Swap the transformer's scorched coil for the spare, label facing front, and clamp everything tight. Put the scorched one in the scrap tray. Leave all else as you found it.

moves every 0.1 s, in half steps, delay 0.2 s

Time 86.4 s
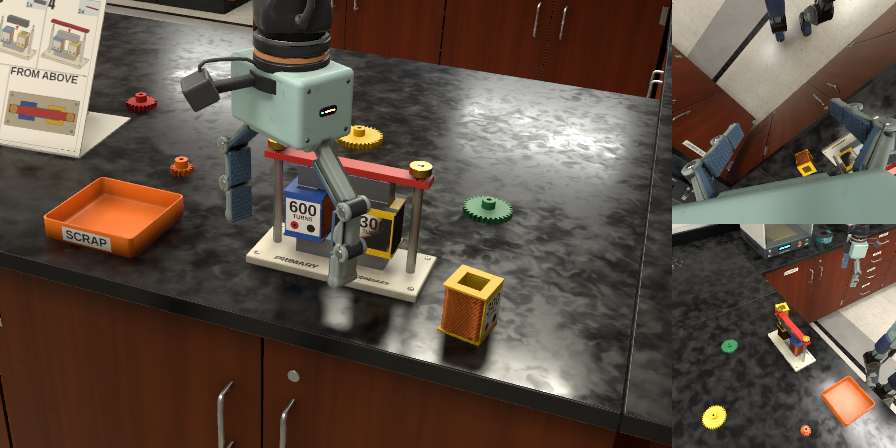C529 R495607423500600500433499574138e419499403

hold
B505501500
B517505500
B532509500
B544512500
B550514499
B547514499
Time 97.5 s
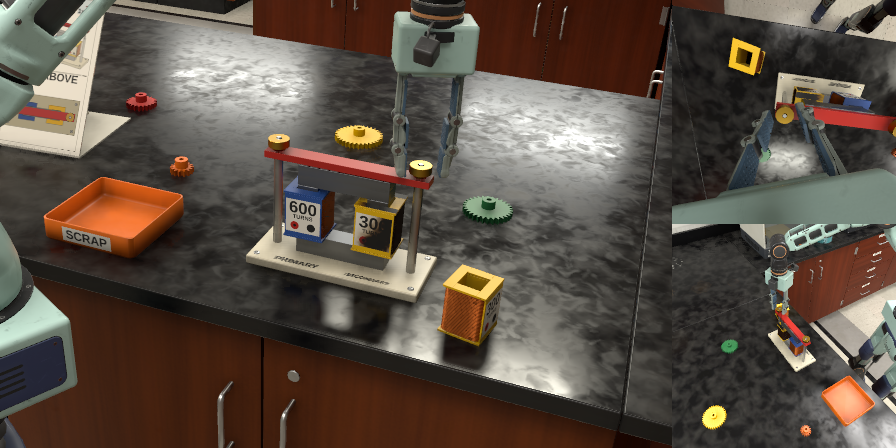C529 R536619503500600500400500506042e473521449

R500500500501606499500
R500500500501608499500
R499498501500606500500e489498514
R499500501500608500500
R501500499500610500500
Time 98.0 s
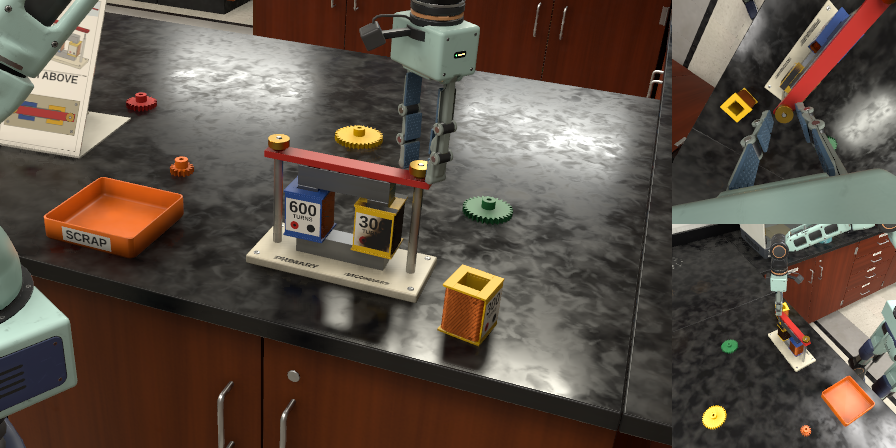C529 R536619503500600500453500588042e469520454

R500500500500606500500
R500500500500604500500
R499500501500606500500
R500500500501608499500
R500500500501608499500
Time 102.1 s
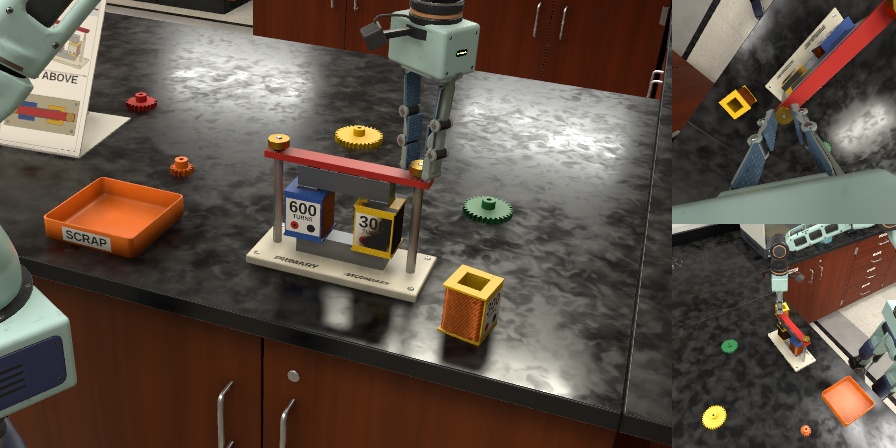C529 R535619503500600500430500571027e470520453

R503500503500392500500
R503500503500392500500
R503500503500394500500
R501502501500394500500
R501502501500392500500
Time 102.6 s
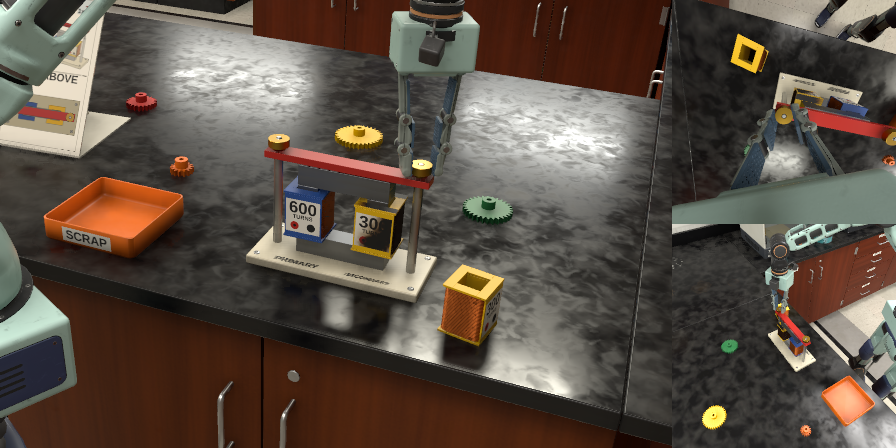C529 R535619503500600500402500478027e474521448

R501502501500392500500
R501502501500392500500
R501502501500402500500
R501502501500414500500
R501502501500440500500
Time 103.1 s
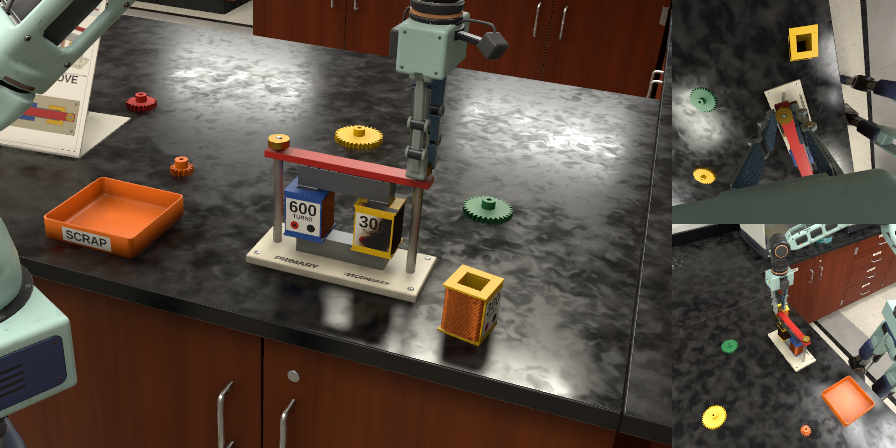C529 R535618503500600500467500405027e478523442

R501502501500472500500
hold
hold
R501502501500502500515
hold
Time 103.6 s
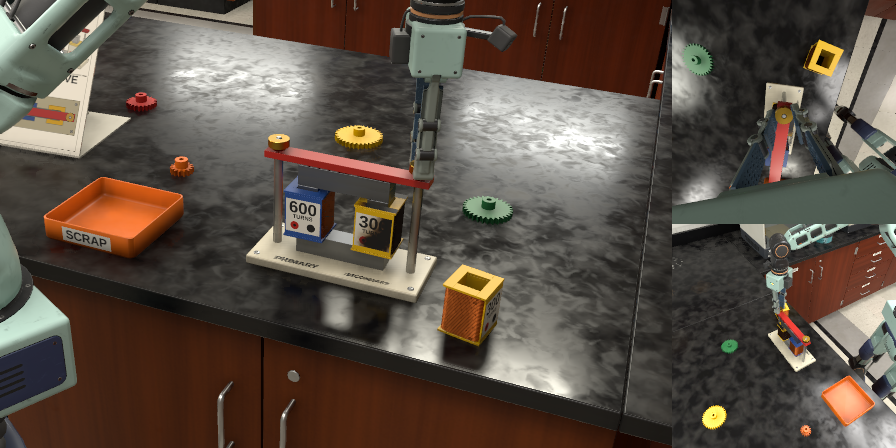C529 R535618503500600500504500400027e480524440

hold
hold
R499500499500506500500
R499500499500534500500
R500500500500564500500
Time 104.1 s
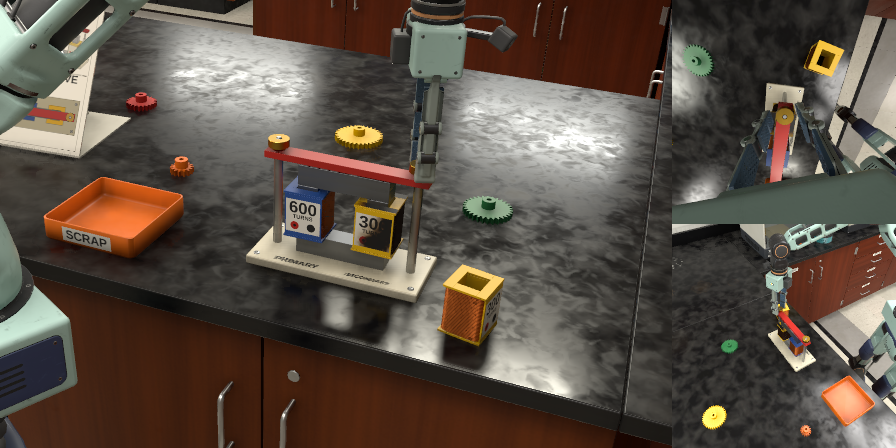C529 R536619503500600500503500400042e480525440

R499500501500588500500
R499498501500602500500
R500498500500608500500e488496516
R501500499500608500500
R501500499500606500500
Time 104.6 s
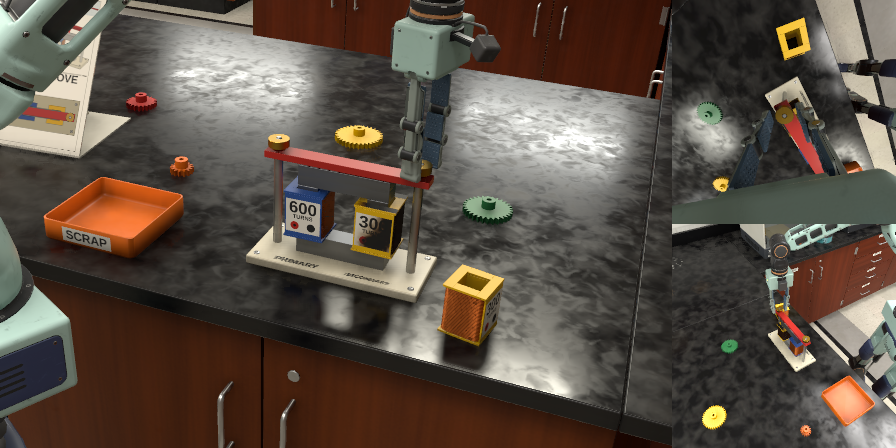C529 R535618503500600500435500424042e477523444

R499500501500606500500
R499500501500608500500
R500500500500608500500
R500500500500608500500
R500500500500608500500
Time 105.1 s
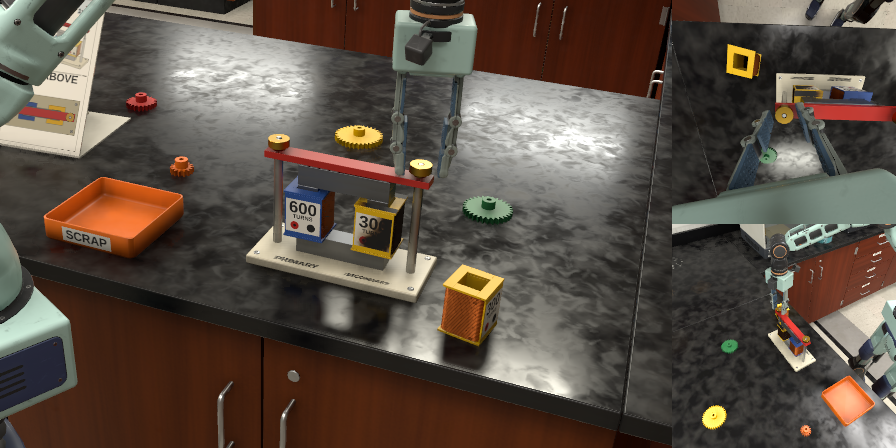C529 R535619503500600500401500516042e473521449

R500500500501606499500
R500498500501606499500
R500498500500606500500
R500500500500608500500
R500502500500608500500
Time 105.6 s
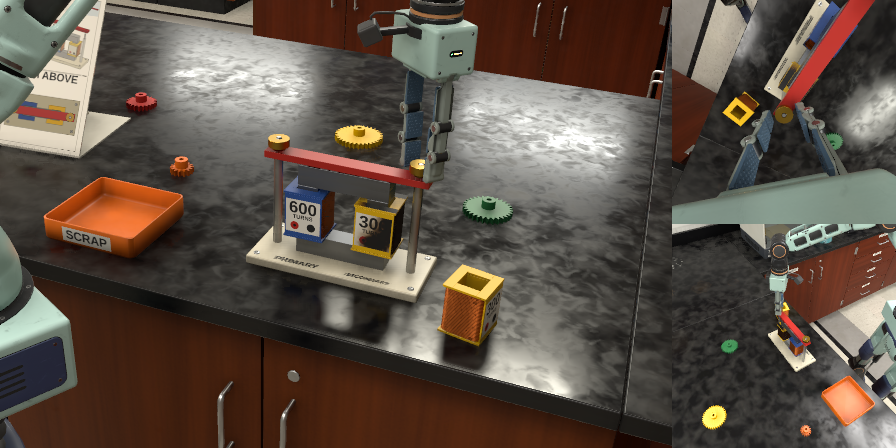C529 R535618503500600500462500593042e469520454

R500500500500608500500
R500500500500606500500
R500500500500608500500
R500500500501608499500
R500500500500606497500
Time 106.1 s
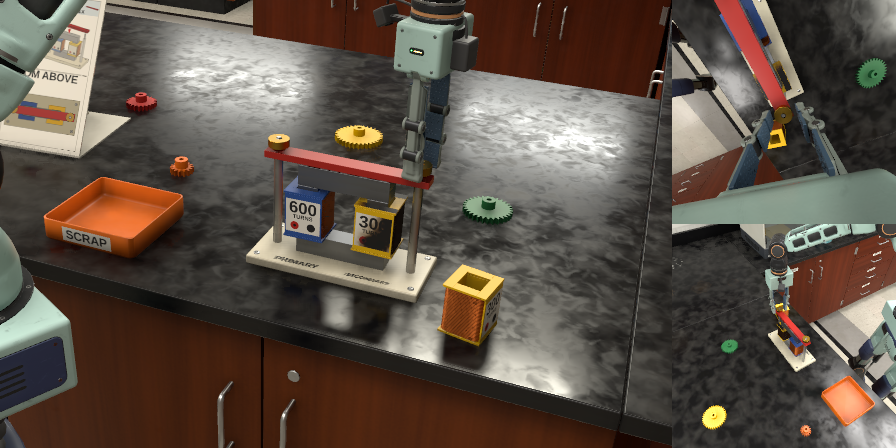C529 R536619503499600500560500580042e465521460

R500500500499608499500
R500500500500608500500
R500500500500608500500
R499500499500604500500
R499500501501592499500
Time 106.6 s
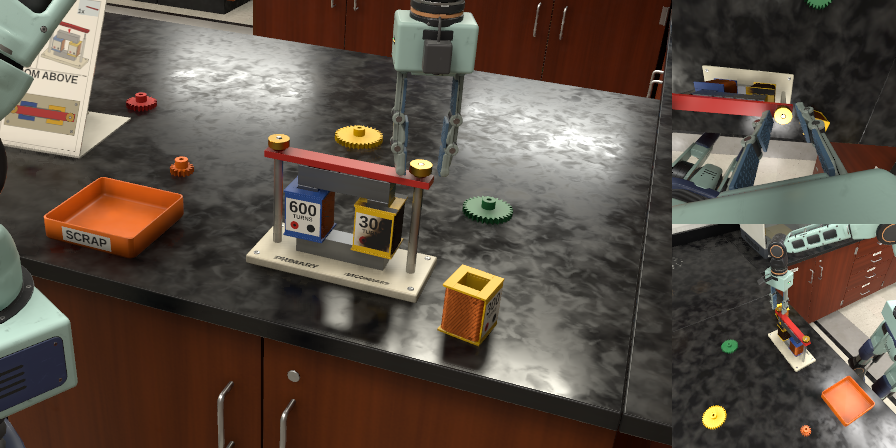C529 R536619503500600500600500490042e461522466

R500500500501574499500e493502510
R501500499500542500500
hold
hold
R499500501500500500500
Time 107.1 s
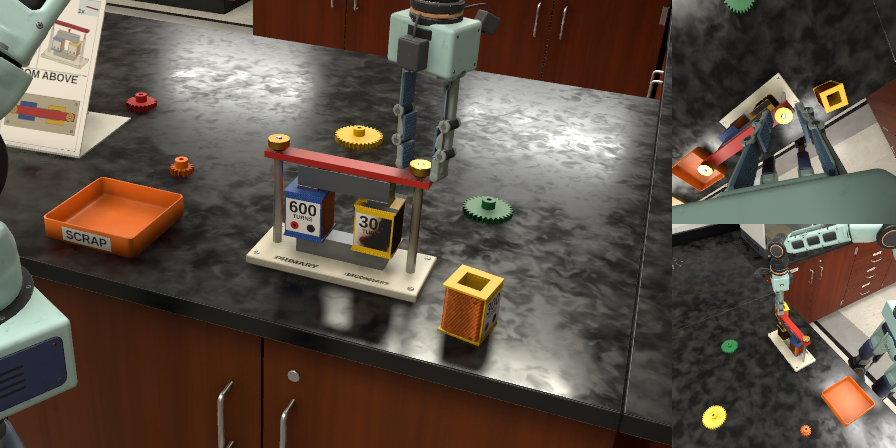C529 R536619503500600500573500432042e459523470

hold
hold
R500500500500500500460
R500500500500500500460
R500500500500500500460
R500500500500500500466
